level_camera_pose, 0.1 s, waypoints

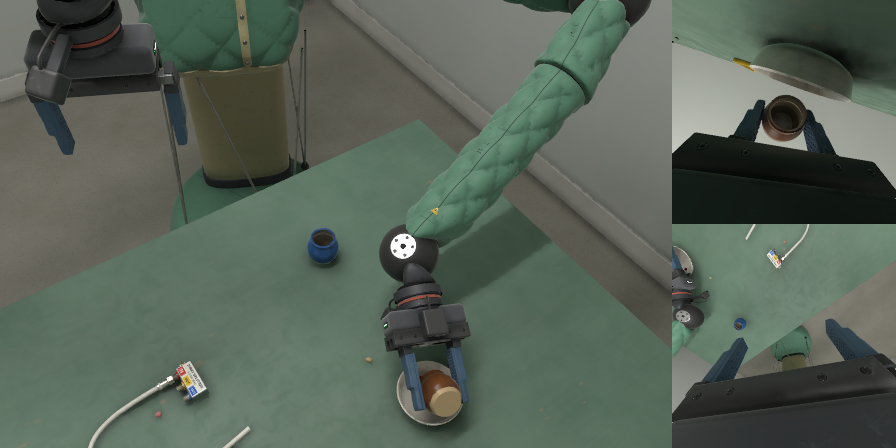R -222 433 463, 0 100 0, -99 0 -14, 110. L 154 756 302, 16 29 -94, 97 12 21, 52. Camera 817, 1 78 62, 100 -2 0
R444608366500600500401500486110 L538689325516529406597512521052

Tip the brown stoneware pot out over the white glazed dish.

R445608366 L539689326515519403599502516042
